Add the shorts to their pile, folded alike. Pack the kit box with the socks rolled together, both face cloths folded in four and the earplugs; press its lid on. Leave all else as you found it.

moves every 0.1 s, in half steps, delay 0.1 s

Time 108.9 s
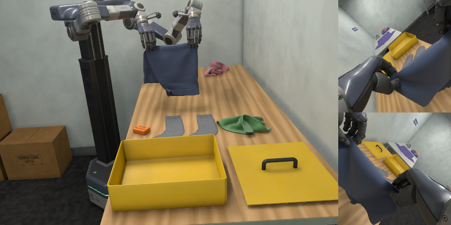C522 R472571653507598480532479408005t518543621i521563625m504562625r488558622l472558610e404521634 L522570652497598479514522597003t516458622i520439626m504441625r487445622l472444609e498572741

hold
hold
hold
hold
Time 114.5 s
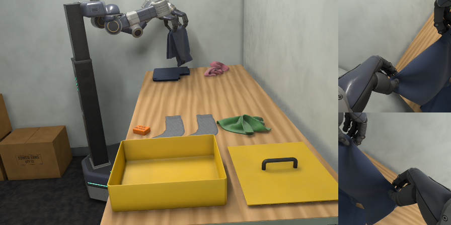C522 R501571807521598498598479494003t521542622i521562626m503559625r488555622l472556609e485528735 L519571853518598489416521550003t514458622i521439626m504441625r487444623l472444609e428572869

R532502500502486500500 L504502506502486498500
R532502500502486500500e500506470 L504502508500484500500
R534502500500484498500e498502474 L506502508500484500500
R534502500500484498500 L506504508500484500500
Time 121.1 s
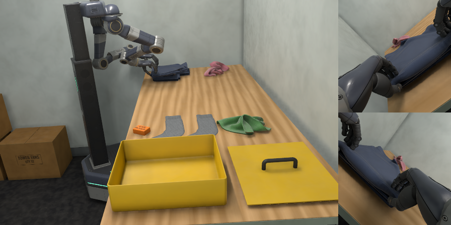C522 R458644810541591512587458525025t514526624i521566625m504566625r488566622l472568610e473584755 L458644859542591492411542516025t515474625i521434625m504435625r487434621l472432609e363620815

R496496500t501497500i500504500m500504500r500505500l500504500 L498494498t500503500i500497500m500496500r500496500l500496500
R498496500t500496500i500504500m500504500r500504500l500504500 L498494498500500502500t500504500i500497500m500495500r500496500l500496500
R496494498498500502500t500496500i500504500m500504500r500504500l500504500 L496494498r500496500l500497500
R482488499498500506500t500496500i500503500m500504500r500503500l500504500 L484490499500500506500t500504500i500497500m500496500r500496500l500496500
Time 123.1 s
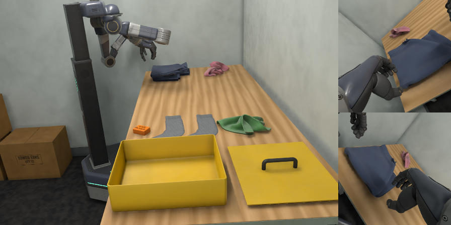C522 R454613797506600503590493543041t514519624i521575625m504575625r487576622l472577610e484567732 L453615856507600500400507505041t515482624i521425625m504425625r487424621l472422609e374621841

R529464474496494506500e498470428 L518458493500496508500
R529466476498494506500 L520460493500496506500
R527468476498494504500 L520464493500498504500
R515480485 L510476495
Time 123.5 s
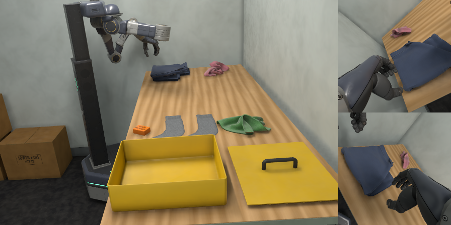C522 R460605791501600501588499548041t514519624i521575625m504575625r487576622l472577610e484561716 L457606855502600500400501502041t515482624i521425625m504425625r487424621l472422609e385616854

R504494496 L502492500500500502500
hold
hold
hold
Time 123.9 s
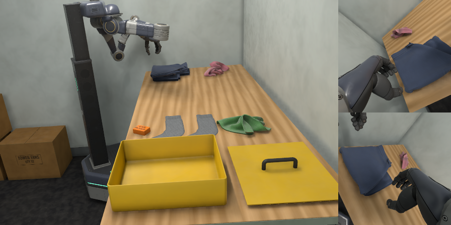C522 R463603789500600500587500549041t514519624i521575625m504575625r487576622l472577610e483559711 L459603854500600500400500502041t515482624i521425625m504425625r487424621l472422609e389614858

hold
L498498498 B503498497
B512493488
B524487475
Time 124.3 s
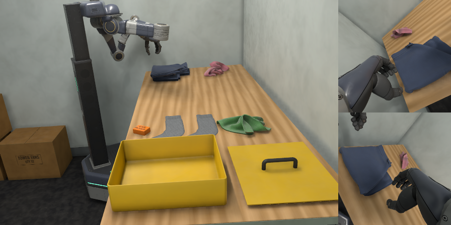C522 R463603789501600500587499548041t514519624i521575625m504575625r487576622l472577610e483559711 L459603854500600500400500502041t515482624i521425625m504425625r487424621l472422609e389614858

R508502496500500502500 B535480463
B543475455
B547472451
B546472451
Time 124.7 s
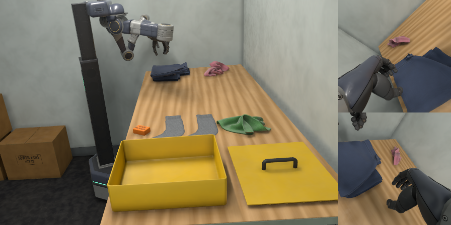C522 R480603778500600500592500539041t514519624i521575625m504575625r487576622l472577610e492559697 L483603843500600500401500513041t515482624i521425625m504425625r487424621l472422609e414614853

B542475455
B534480463
B524486474
B512493487
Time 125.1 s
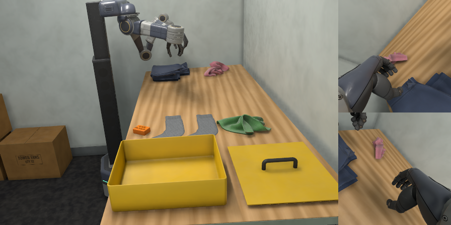C522 R502603759500600500596500526041t514519624i521575625m504575625r487576622l472577610e502559679 L514603823500600501403499526041t515482624i521425625m504425625r487424621l472422609e446614844

hold
hold
hold
hold
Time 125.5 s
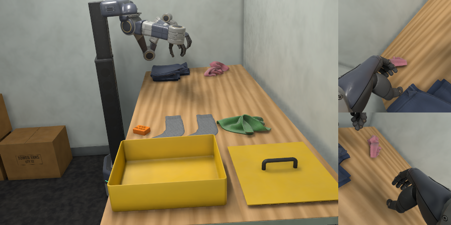C522 R504603756500600500597500524041t514519624i521575625m504575625r487576622l472577610e503559676 L517603820500600500404500528041t515482624i521425625m504425625r487424621l472422609e451614842

hold
hold
hold
hold
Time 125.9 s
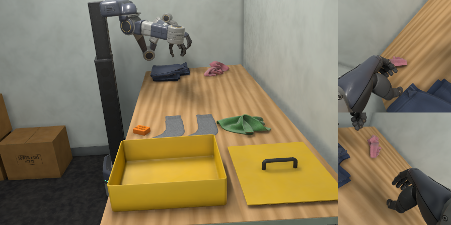C522 R505603756500600500597500524041t514519624i521575625m504575625r487576622l472577610e503559676 L518603820500600500404500528041t515482624i521425625m504425625r487424621l472422609e451614842

hold
R502500502 L500500502
R523502509500496500500 L519504509500496500500
R543506518500492500500 L539508520500490500500
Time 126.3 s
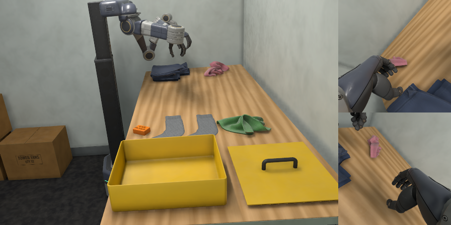C522 R505603756500600500597500524041t514519624i521575625m504575625r487576622l472577610e503559676 L518603820500600500404500528041t515482624i521425625m504425625r487424621l472422609e451614842

R557506523500490500500 L550512525500486500500
R562506524500490500500e500496498 L554514527500486500500
R564506526500488500500e504492504 L556514529500486498500
R566508528502488498500e507494510 L558514529500484498500
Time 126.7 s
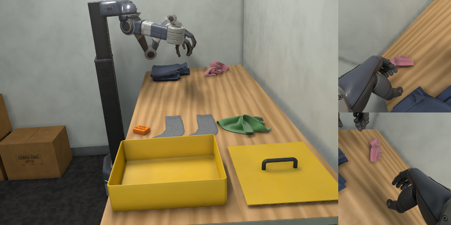C522 R517605761500600500595501531041t514519624i521575625m504575625r487576622l472577610e503559675 L528606825499600500402499520041t515482624i521425625m504425625r487424621l472422609e454612843

R570508530502488498500 L560514531500484498500
R572508530500486500500 L562514532500484498500
R572508530500486500500 L564514530500484500500
R572508530502488498500e513498525 L564514530502484500500
